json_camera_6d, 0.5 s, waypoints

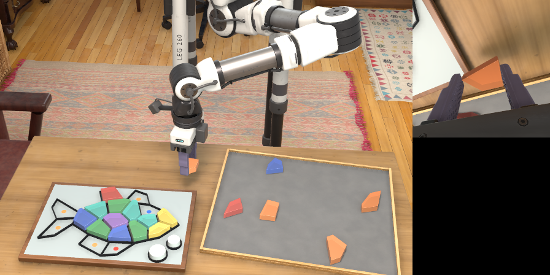R -43 59 1372, 0 80 60, 27 -58 77, 49. Base. Camera 946, 0 -80 -60
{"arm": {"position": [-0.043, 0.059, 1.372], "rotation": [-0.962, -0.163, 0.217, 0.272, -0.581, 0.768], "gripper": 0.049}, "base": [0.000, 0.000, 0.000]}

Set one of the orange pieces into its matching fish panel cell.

{"arm": {"position": [-0.102, 0.083, 1.346], "rotation": [-0.906, 0.253, -0.340, -0.423, -0.540, 0.727], "gripper": 0.041}, "base": [0.000, 0.000, 0.000]}
